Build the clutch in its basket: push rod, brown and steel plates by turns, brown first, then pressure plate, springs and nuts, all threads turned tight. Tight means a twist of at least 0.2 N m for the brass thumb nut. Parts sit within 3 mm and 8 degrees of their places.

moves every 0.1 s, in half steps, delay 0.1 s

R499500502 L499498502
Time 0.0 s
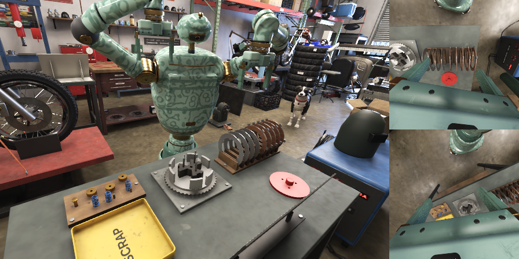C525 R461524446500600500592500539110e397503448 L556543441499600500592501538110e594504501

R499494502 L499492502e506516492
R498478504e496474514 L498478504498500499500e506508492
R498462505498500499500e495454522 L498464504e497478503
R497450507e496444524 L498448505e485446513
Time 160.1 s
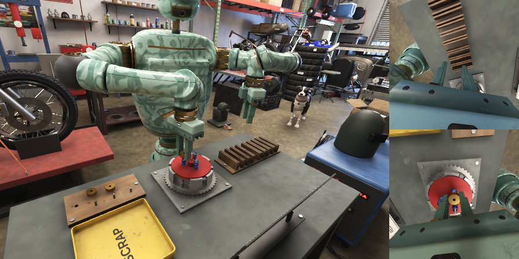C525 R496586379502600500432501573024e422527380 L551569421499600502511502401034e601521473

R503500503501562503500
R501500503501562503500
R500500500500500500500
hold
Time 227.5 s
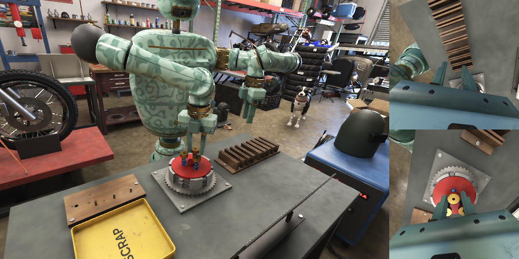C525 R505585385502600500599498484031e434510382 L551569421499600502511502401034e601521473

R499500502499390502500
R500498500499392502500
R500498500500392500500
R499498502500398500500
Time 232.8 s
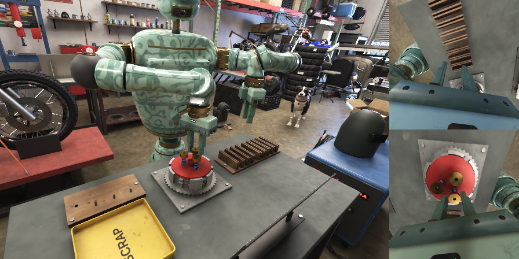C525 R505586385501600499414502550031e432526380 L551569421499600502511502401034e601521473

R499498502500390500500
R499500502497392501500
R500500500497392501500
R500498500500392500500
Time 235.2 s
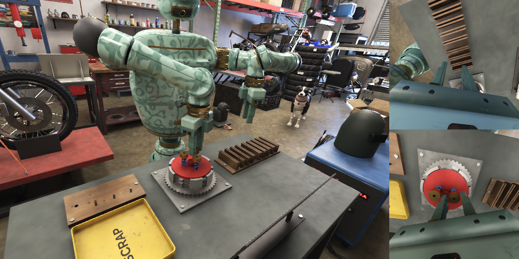C525 R505586385501600499551500586031e436506383 L551569421499600502511502401034e601521473

R499498502500582500500
R499498502501600498500
R499498502501602498500
R499498502503604499500
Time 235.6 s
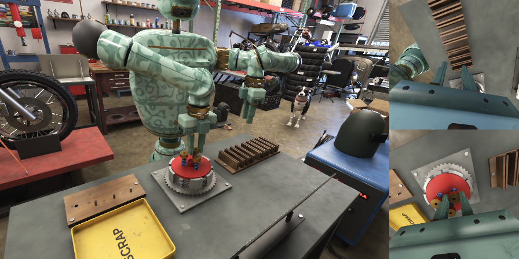C525 R505586385501600499591499542025e435508383 L551569421499600502511502401034e601521473

R499500502503604499500
R501500503501602498500
R502500501501602498500
R502500501501602498500
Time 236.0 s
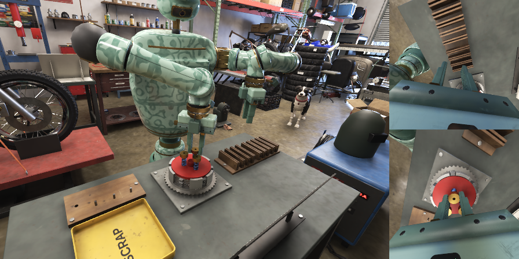C525 R505586385501600499594499467024e435509382 L551569421499600502511502401034e601521473

R502500501501602498500
R502500501502602496500
R502500501502604496500
R502500501501604498500
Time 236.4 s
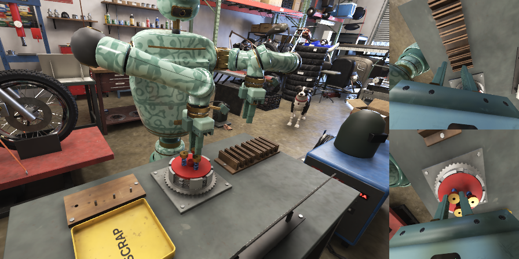C525 R504586385501600499545499411024e434512382 L551569421499600502511502401034e601521473

R502500501501602498500
R503500499501602498500
R503500499501602498500
R503500499502602496500
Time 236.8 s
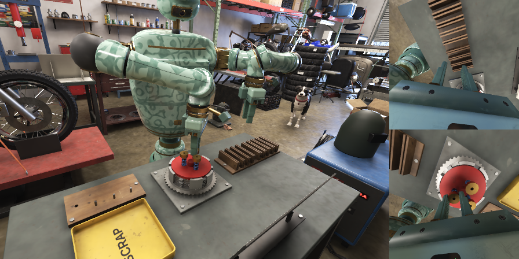C525 R504586386500600499469499405024e433515381 L551569421499600502511502401034e601521473

R503500499500602496500
R503500499499602497500
R503500499501604498500
R503500499501604498500
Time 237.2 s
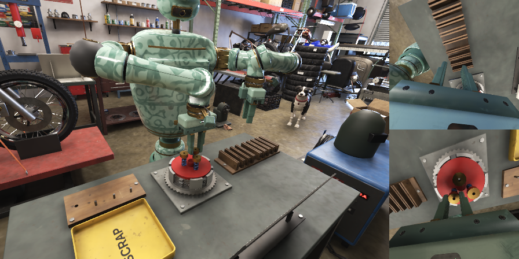C525 R504586386501600499412500453024e433518381 L551569421499600502511502401034e601521473

R503500499501602498500
R501500498501602498500
R501500498499600497500
R501500498499584497500
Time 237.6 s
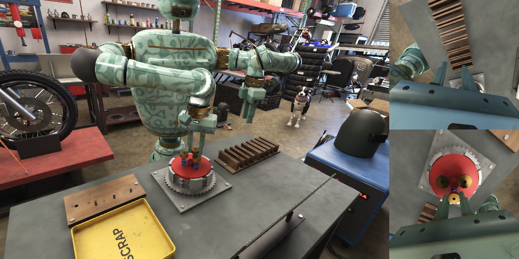C525 R505586386500600499404500528024e432522381 L551569421499600502511502401034e601521473

R501500498499568497500
R501500498499560497500
R501500498499558497500
R501500498499558497500
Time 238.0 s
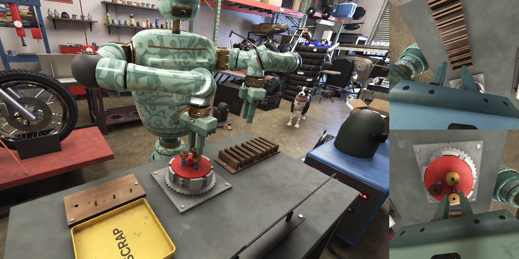C525 R505586386500600499431501572024e432526381 L551569421499600502511502401034e601521473

R501500498499558497500
R501500498499560497500e496524500
R501500498499560497500
R500500500499558497500
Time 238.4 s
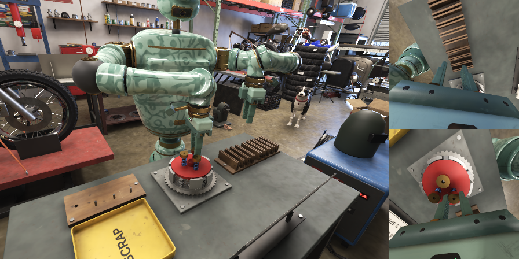C525 R505586386500600499469501595024e432529381 L551569421499600502511502401034e601521473

R500500500499554497500
R500500500499534497500
hold
hold
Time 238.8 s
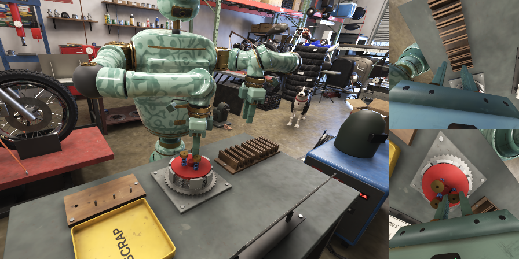C525 R505586385501600499500501600024e432532381 L551569421499600502511502401034e601521473

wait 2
R500500500500456500510
R498500499500412500507
R500498500498398499500
R499498502498396499500
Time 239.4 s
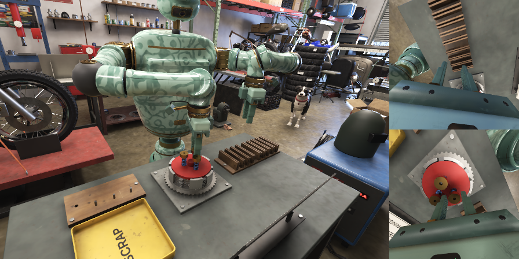C525 R505586385501600500469501595031e431530381 L551569421499600502511502401034e601521473

R499498502500396500500
R500498500500396500500
R499500502500396500500
R499498502497402501500
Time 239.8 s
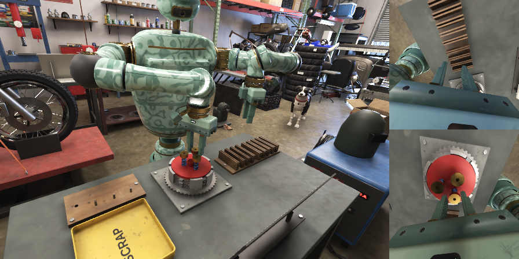C525 R505586385502600500411502545031e431525380 L551569421499600502511502401034e601521473

R499498502497440501500
R500498500500484500469
R500500500501522498500
R500500500501548498500
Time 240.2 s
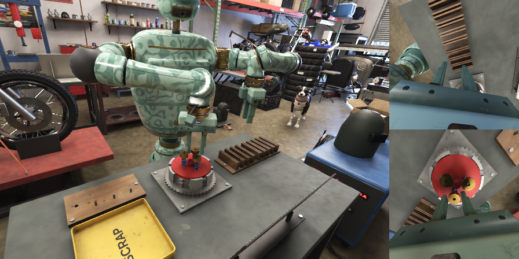C525 R505586385501600499400501501030e432522381 L551569421499600502511502401034e601521473

R500500500500558500500
R500500500500558500500
R500500500500490500500
hold
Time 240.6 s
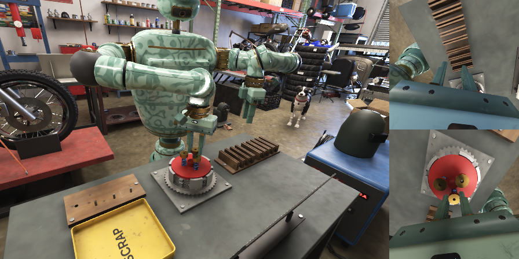C525 R505586385501600499408501538024e432524380 L551569421499600502511502401034e601521473

hold
hold
hold
R500500500500514500500
R500500500500526500500
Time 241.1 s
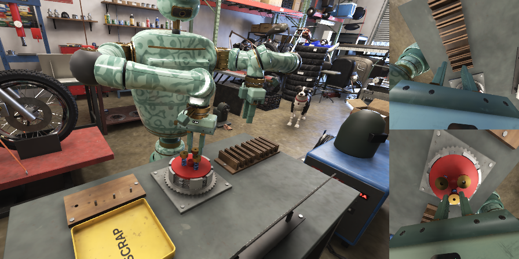C525 R505586385501600500403501525024e432524380 L551569421499600502511502401034e601521473

R500500500500520500500
hold
hold
R501500503500504500510
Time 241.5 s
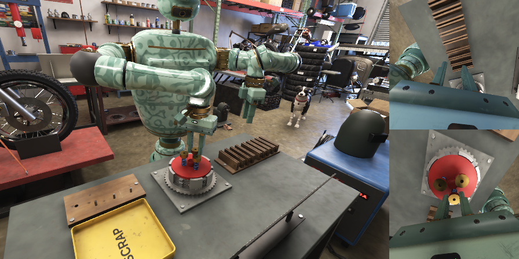C525 R504586385501600499406501535024e432524380 L551569421499600502511502401034e601521473

R501500503500504500508
hold
R500498500
R498494499
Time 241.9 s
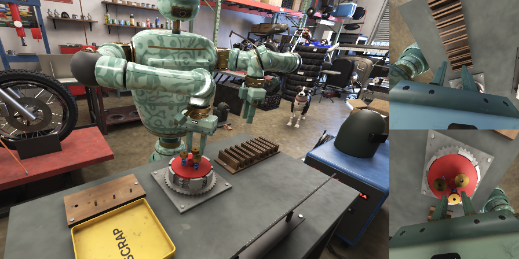C525 R505586385501600500407501536032e432524380 L551569421499600502511502401034e601521473

R498470499
R495444498
R472434485
R446436468500500500528
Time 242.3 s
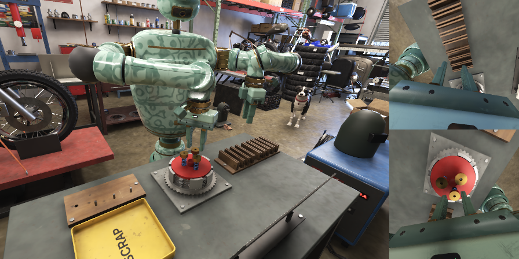C525 R504580385501600499407501536032e431521380 L551569421499600502511502401034e601521473

R428450455
R418466449
R416474448500500500500
R416474448
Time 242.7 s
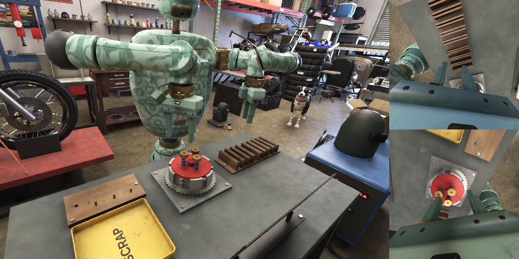C525 R490569376501600499407501536060e417514381 L551569421499600502511502401034e601521473

R418474449
R421476450
R440480463
R460486476
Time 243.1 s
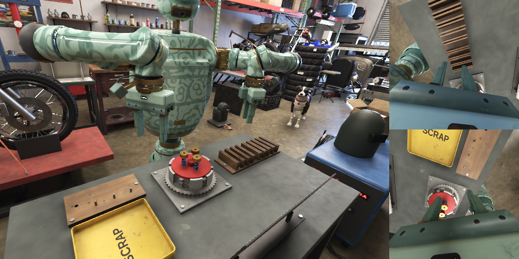C525 R472564364502600499407502536060e401511383 L551569421499600502511502401034e601521473

R481492487
hold
R499500502
R499500502
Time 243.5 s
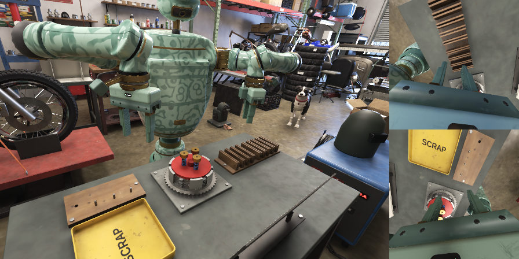C525 R467562360501600499407501536060e398510385 L551569421499600502511502401034e601521473

hold
hold
hold
hold
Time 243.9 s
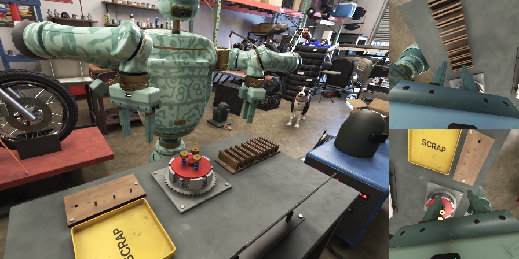C525 R467562360501600499407501536060e397510385 L551569421499600502511502401034e601521473

hold
hold
hold
hold
